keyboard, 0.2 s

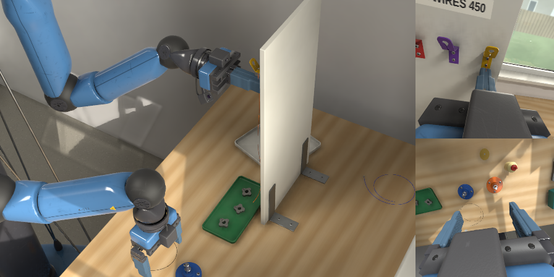R -174 1097 708, 0 100 0, -58 0 -81, 94. L 50 853 957, 83 0 -55, -55 0 -83, 0. Base. Camera 1298, -5 72 69, 100 7 0

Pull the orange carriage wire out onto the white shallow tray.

-
